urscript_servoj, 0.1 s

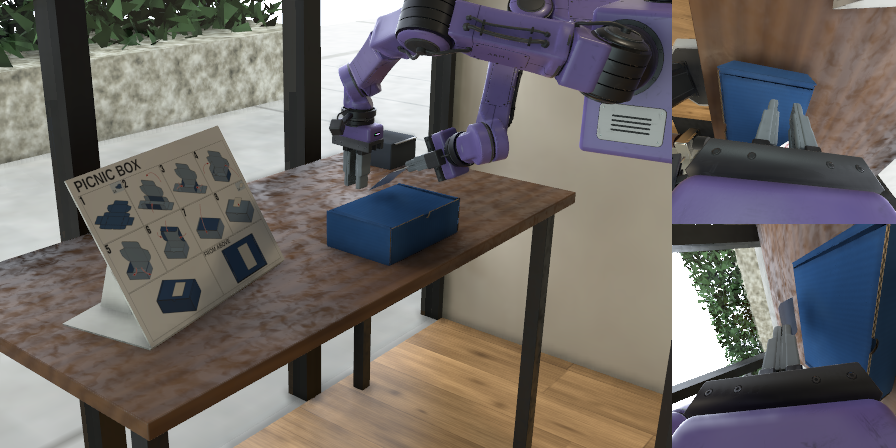R joints 97 -14 54 93 -96 -118 83, 496 54 169, 86 -28 -42, -42 6 -90, 0. L joints 107 27 50 83 -50 -71 -34, 572 167 152, 3 -1 -100, 99 -15 3, 19. Torso joints 830. Base. Camera -259 1602 671, 49 -80 -35, -85 -52 0
servoj([1.6890, -0.2365, 0.9386, 1.6290, -1.6778, -2.0631, 1.4436]) # right
rq_move(254) # right
servoj([1.8706, 0.4764, 0.8801, 1.4420, -0.8707, -1.2475, -0.5884]) # left
rq_move(203) # left
set_torso([0.830])
set_base([0.000, 0.000, 0.0000])

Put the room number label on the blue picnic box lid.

servoj([1.6849, -0.2594, 0.9414, 1.6112, -1.6683, -2.0669, 1.4454]) # right
rq_move(255) # right
servoj([1.8700, 0.4745, 0.8804, 1.4404, -0.8702, -1.2478, -0.5880]) # left
